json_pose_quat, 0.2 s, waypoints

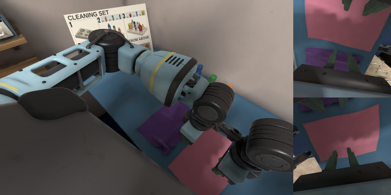R 384 -94 40, 0 0 -100, 98 -21 0, 31. L 414 21 40, 0 0 -100, -98 21 0, 33. Base. Head 36 52. Camera 189 44 481, 50 36 -79, 59 -81 0
{"right": {"position": [0.384, -0.094, 0.040], "rotation": [0.001, 0.779, 0.628, 0.002], "gripper": 0.031}, "left": {"position": [0.414, 0.021, 0.040], "rotation": [0.001, -0.627, 0.779, -0.002], "gripper": 0.033}, "base": [0.000, 0.000, 0.000], "head": [0.629, 0.908]}

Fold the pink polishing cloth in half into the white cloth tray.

{"right": {"position": [0.386, -0.111, 0.033], "rotation": [-0.001, 0.771, 0.637, 0.000]}, "left": {"position": [0.417, 0.004, 0.033], "rotation": [0.001, -0.641, 0.768, -0.001]}, "base": [0.001, 0.000, 0.000], "head": [0.627, 0.908]}
